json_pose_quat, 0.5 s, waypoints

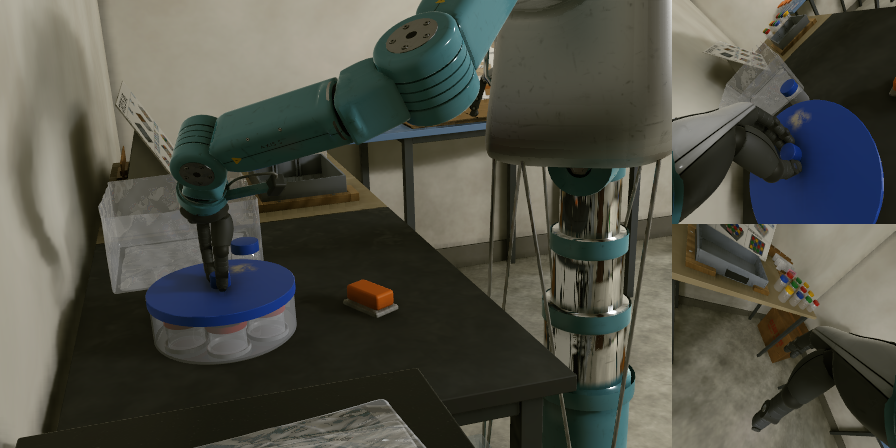R 356 -466 942, 0 0 -100, 100 0 0, 96, tips 15 -12 123, 21 106 124, 4 106 125. L 357 515 885, 0 0 -100, -78 62 0, 23, tips 15 -24 124, 24 -62 125, 6 -62 125. Base. Camera -342 1220 1262, 55 -78 -31, -83 -56 -6
{"right": {"position": [0.356, -0.466, 0.942], "rotation": [0.000, 0.707, 0.707, -0.001], "gripper": 0.096, "thumb": [0.015, -0.012, 0.123], "index": [0.021, 0.106, 0.124], "middle": [0.004, 0.106, 0.125]}, "left": {"position": [0.357, 0.515, 0.885], "rotation": [0.001, -0.436, 0.900, 0.000], "gripper": 0.023, "thumb": [0.015, -0.024, 0.124], "index": [0.024, -0.062, 0.125], "middle": [0.006, -0.062, 0.125]}, "base": [0.000, 0.000, 0.000]}

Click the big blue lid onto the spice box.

{"left": {"position": [0.343, 0.501, 0.915], "rotation": [0.000, -0.456, 0.890, 0.000], "gripper": 0.055, "thumb": [0.015, -0.008, 0.124], "index": [0.024, -0.082, 0.125], "middle": [0.006, -0.083, 0.125]}}
